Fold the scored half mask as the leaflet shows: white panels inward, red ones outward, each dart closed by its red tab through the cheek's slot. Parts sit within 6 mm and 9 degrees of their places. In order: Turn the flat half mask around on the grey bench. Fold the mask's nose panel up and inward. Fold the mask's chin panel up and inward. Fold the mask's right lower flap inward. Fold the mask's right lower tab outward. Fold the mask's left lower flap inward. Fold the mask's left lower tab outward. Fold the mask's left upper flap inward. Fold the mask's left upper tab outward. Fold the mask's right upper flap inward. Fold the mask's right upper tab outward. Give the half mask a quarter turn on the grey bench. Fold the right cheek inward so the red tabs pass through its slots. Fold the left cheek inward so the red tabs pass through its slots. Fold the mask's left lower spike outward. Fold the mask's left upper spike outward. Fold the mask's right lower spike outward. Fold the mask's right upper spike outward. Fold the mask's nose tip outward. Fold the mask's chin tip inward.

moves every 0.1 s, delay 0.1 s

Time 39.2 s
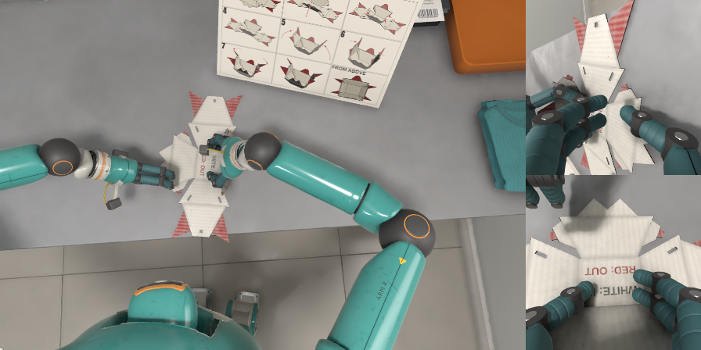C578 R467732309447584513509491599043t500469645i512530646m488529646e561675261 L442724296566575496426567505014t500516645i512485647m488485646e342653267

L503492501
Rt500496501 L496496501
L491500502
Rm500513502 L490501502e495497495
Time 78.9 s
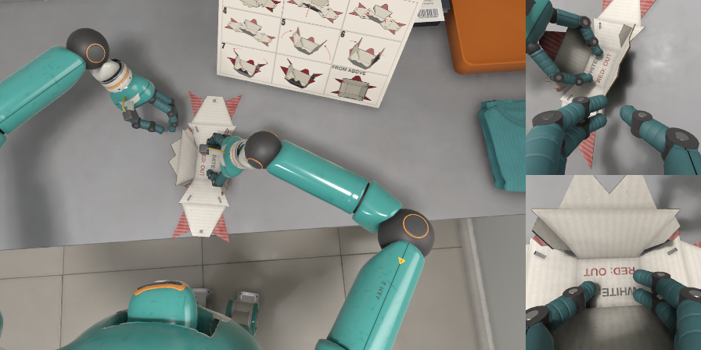C578 R467732309446584512509491599040t500472645i512530646m488529645e561676261 L444715326540585467409531471014t500516645i512485647m488485647e375653286

L499501502
hold
R501510498499500499500 L499501501
R501509498 L500499501
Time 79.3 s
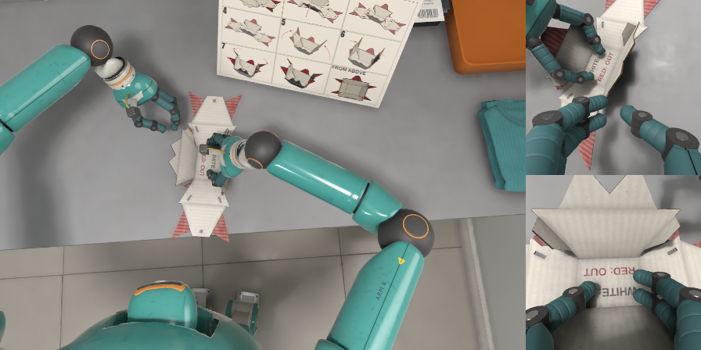C578 R467732309446584512509491599040t500472645i512530646m488529645e561676261 L444716327540585466410530470014t500516645i512485647m488485647e378655287

R501508498e503507504 L500498501e493499504
Re506512508 Le488503507
Re507516509 Le486509508
Re506517509 Le488509508
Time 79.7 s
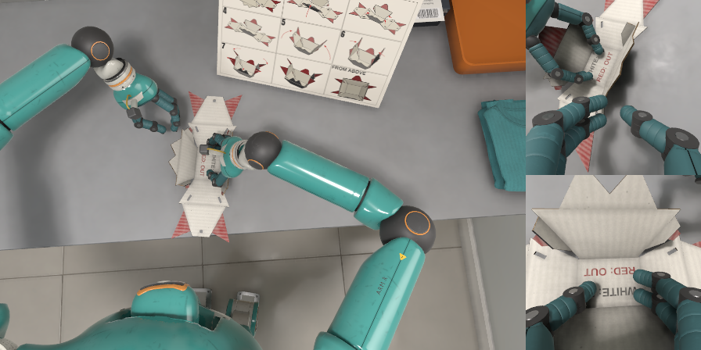C578 R467732309446584512509491599040t500473645i512530646m488530645e562677263 L444716327540585466410530469014t500516645i512485647m488485647e376656288

R501509498e505517508 L500498502e490510507
R501510498e504516507 L500500501e492511506
Re502514506 L500500501e494509504
R501511498 L500502501e497507503
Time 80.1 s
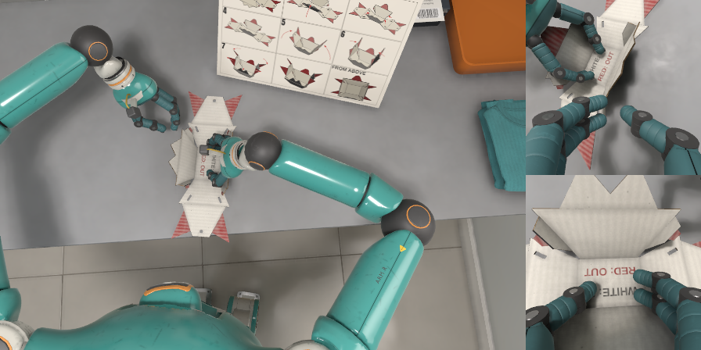C578 R467732309446583512509491599040t500473645i512530646m488530645e565683267 L444716327540585467410530470014t500516645i512485647m488485647e371660291

L500501501e499503501
hold
hold
hold
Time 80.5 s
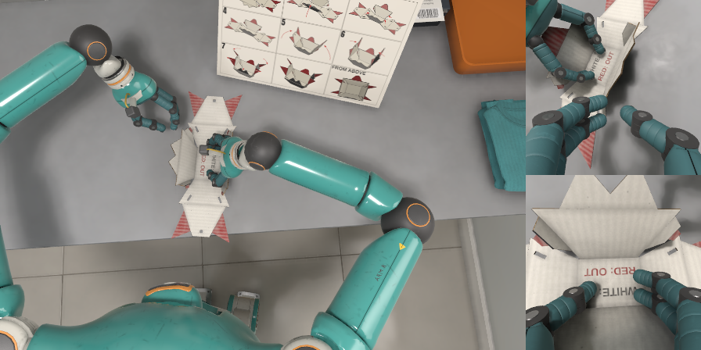C578 R467732309446584512509491599040t500473645i512530646m488530645e566685268 L443715327540585467410530470014t500516645i512485647m488485647e370661292

hold
L508511508492497501500
L517520515484494502500
L518522515483494502500
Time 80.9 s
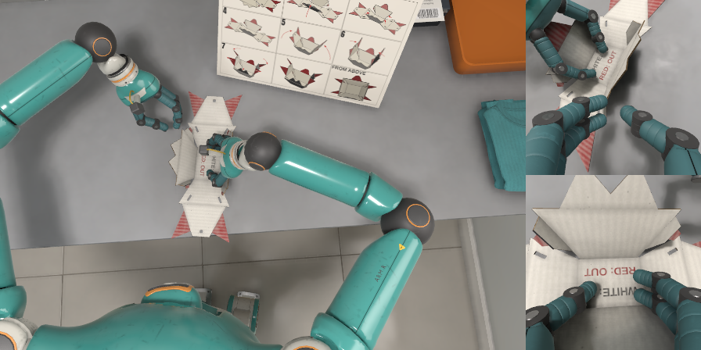C578 R467732309447584512509491599040t500473645i512530646m488530645e566685268 L446718329540583461410527465014t500516645i512485647m488485647e373663293

L510513509491497501500
hold
R501511498
hold
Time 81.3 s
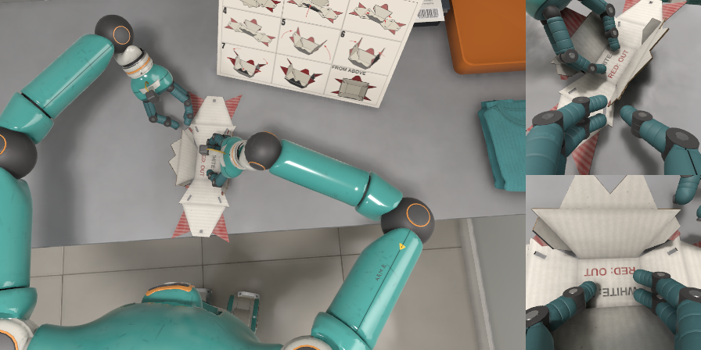C578 R467732309446584512509491599040t500473645i512530646m488530645e566685268 L449722332541578453412521458014t500516645i512485647m488485647e387669296

L501502500
L503505498
L505508495
L505510494
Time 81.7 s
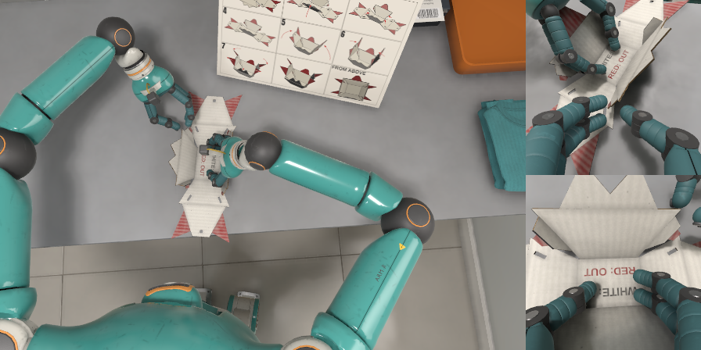C578 R467732309446583512509491599040t500473645i512530646m488530645e566685268 L450723331541578454412521458014t500516645i512485647m488485647e386669296

L505510495
L505510496
L505509496t500496500i500505500m500505500
L502506498
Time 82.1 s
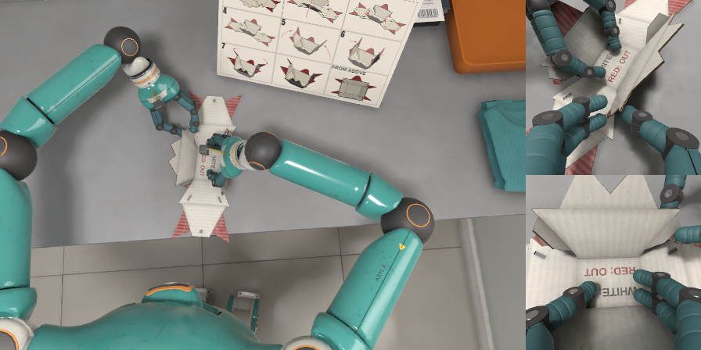C578 R467732309446583512509491599040t500473645i512530646m488530645e566685268 L453727328541579453412521458014t500516645i512485647m488485647e386671296

Lt500495500i500505500m500505500
L500501501t500495500i500505500m500501500
Lt500501500i500505500m500499500
Lt500499500i500503500m500502500
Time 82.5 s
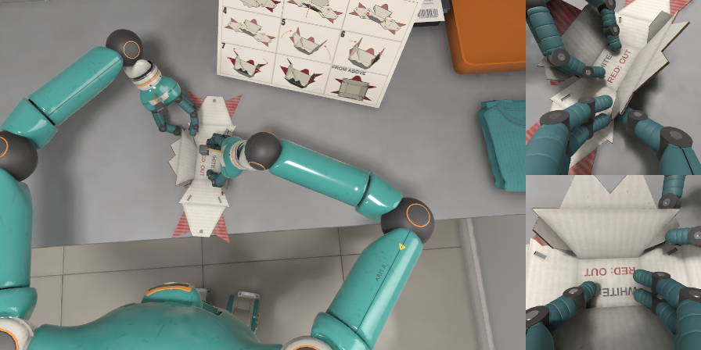C578 R467732309446583512509491599040t500473645i512530646m488530645e566685268 L453728328541578454412521458004t500511646i512492647m488488647e386672296

Lt500495498i500503498m500506498
Lt500491496i500504497m500508497
Lt500493497
Lt500494498i500503499m500506498
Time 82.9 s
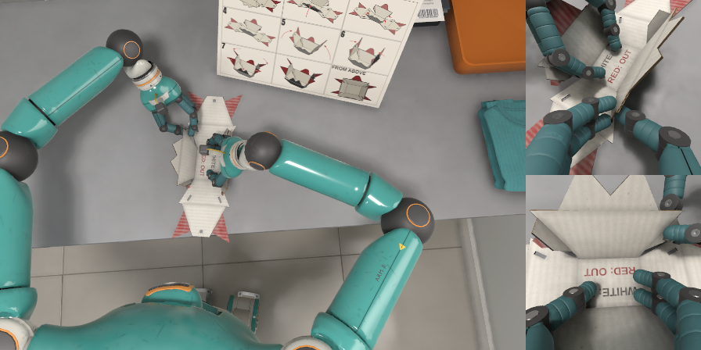C578 R467732309446583512509491599040t500473645i512530646m488530645e566685268 L453728328541578453412521458000t500508644i512495645m488492646e386672296

Lt500493497i500505498m500505498
Lt500492496i500507497m500506498
Lt500492496i500508497
Lt500492496
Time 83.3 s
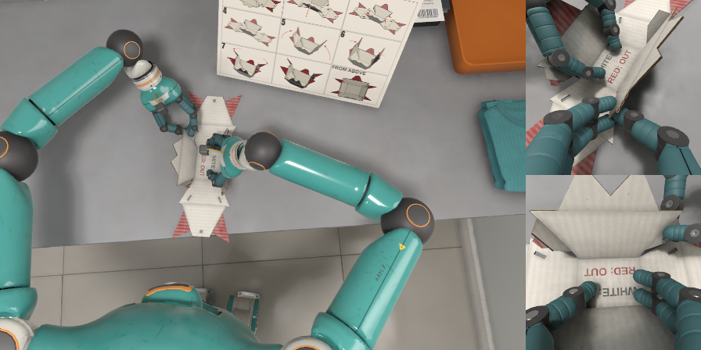C578 R467732309446583512509491599040t500473645i512530646m488530645e566685268 L453728328541578453412521458000t500507644i512496645m488495645e386672296

Lt500495498i500505498m500503499
Lt500499500i500501500m500501500
L499500501t500501500i500498500m500499500
Lt500502500i500497500m500497500
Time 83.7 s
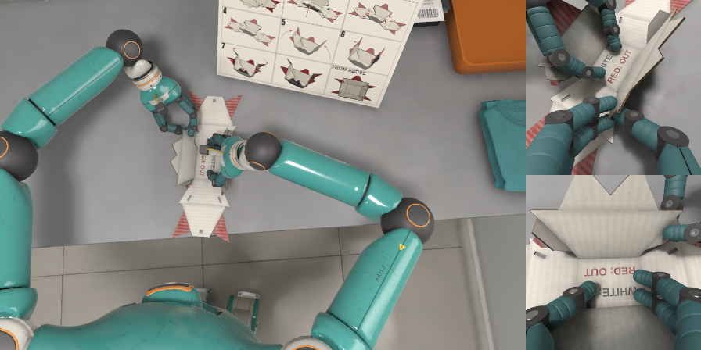C578 R467732309446583512509491599040t500473645i512530646m488530645e566685268 L453728328541578454412521458000t500507644i512496645m488495646e386672296

Lt500503500i500496500m500496500
Lt500505500i500494500m500494500
Lt500505500i500493500m500493500
Lt500504501i500494501m500495501
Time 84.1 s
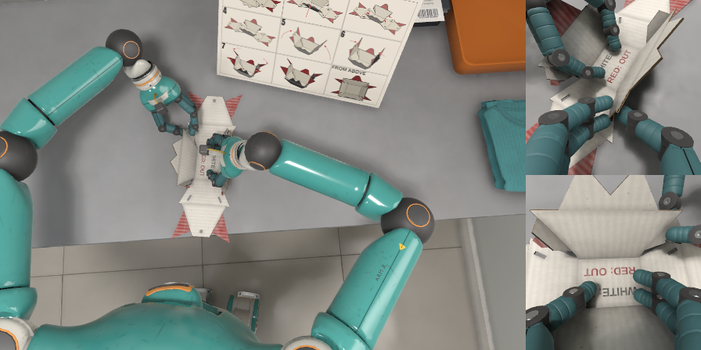C578 R467732309446583512509491599040t500473645i512530646m488530645e566685268 L453728328541578454412521458005t500512644i512490645m488489646e385672296

Lt500503501
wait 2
Lt500501500i500499500
L499499502
L497495505
L495491506499497501500
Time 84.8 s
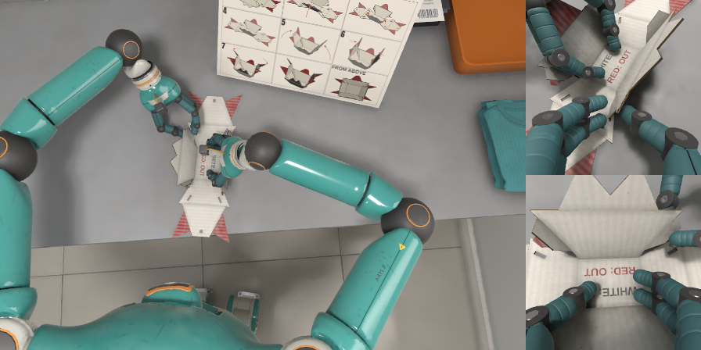C578 R467732309446583512509491599040t500473645i512530646m488530645e566685268 L453728328541578453412521458013t500516645i512485646m488485647e385672296

L493490503495491505500
L491490499491485509500
L491494493487476514500e485488499
L493498489486473516500
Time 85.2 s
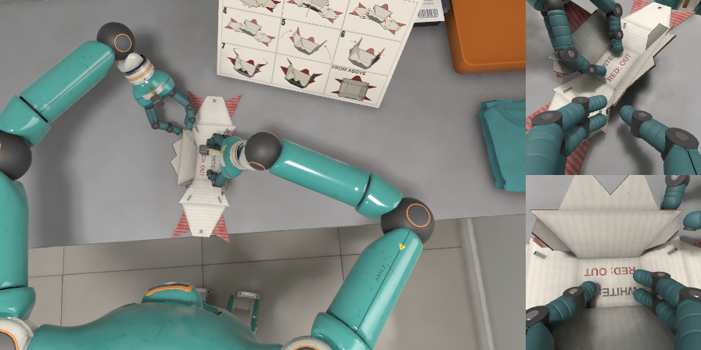C578 R467732309446583512509491599040t500473645i512530646m488530645e566685268 L450723329541578453417512446013t500516645i512485646m488485647e383669296

L498505489490481511500
L503509492497495503500
L503508497506513493500
L502504502513526485500
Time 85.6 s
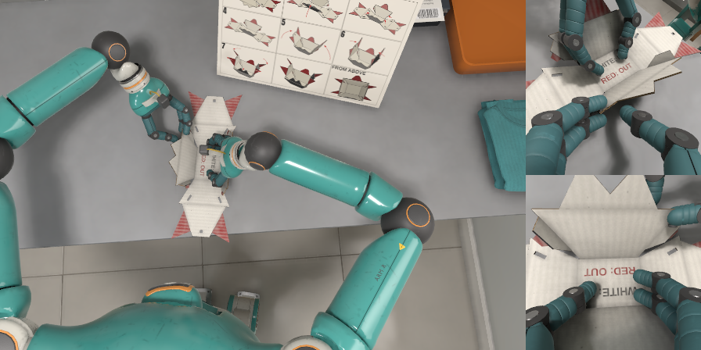C578 R467732309446583512509491599040t500473645i512530646m488530645e566685268 L448725324542578454434492426013t500516645i512485646m488485647e378667295

L500503504516531481500
L500502504517532481500m500499500e502506500
L501502504517531481500i500501500e503505500
L503501503516531482500i500502500e504505500
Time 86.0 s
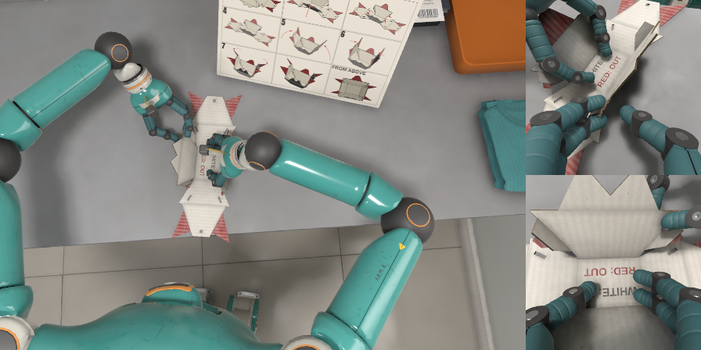C578 R467732309446583512509491599040t500473645i512530646m488530645e566685268 L449726326541578454410529468014t500516645i512483647m488487646e379671295

L503500502515529483500m500497501
L502499502512523486500i500504499
L498494505504508495500
L497491509496493505500i500504499m500496501
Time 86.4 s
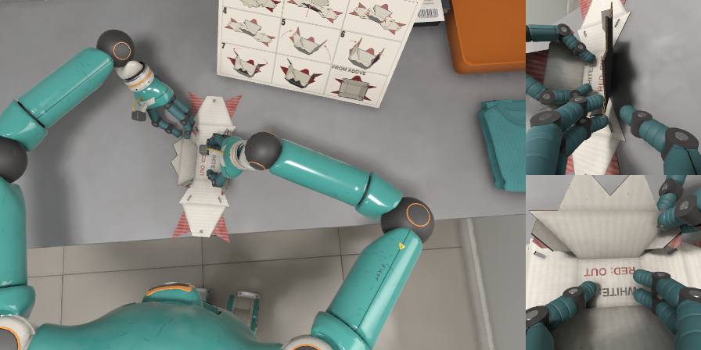C578 R467732309446583512509491599040t500473645i512530646m488530645e566685268 L450726327542578454414550508014t500516645i512483647m488487646e381673295

L503493514491483510500m500496501
L508497514490482511500i500499500m500499500
L505499509494490507500i500499500m500501500
L501501503499497502500
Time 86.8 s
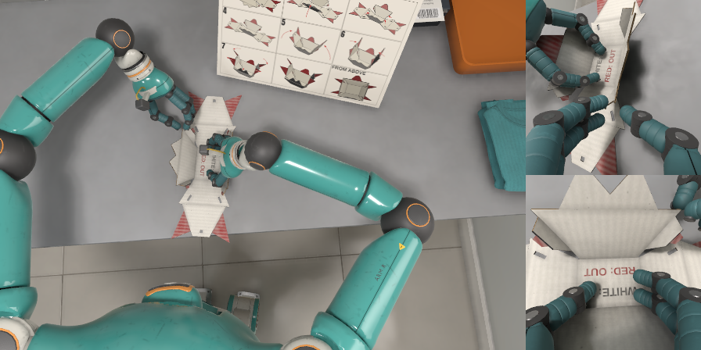C578 R467732309446583512509491599040t500473645i512530646m488530645e566685268 L451723331541578453409540487014t500516645i512486646m488483647e387671296

hold
hold
L502502499498497503500
L504505497496494506500
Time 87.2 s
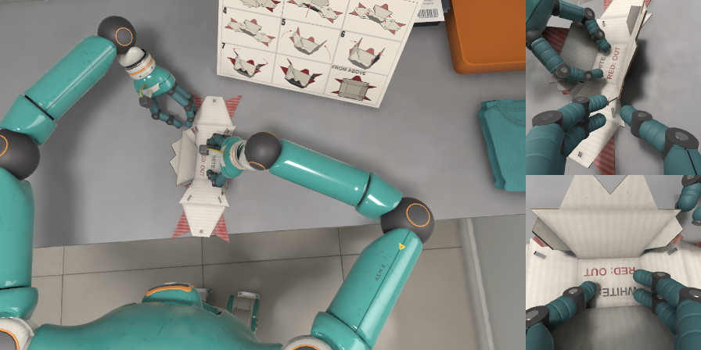C578 R467732309446583512509491599040t500473645i512530646m488530645e566685268 L451723332541578454409538484014t500516645i512485646m488485647e387671296

L505508496497495504500
L505509495
L505510495
L505510495499499501500e500501499
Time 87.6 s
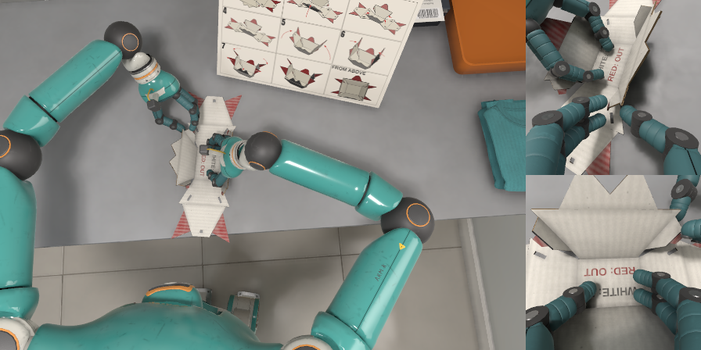C578 R467732309446583512509491599040t500473645i512530646m488530645e566685268 L453725330540579453408533477014t500516645i512485646m488485647e387672296

L502506494495492505500
L498500494492484510500
L496498494490481512500
L497497494491482511500
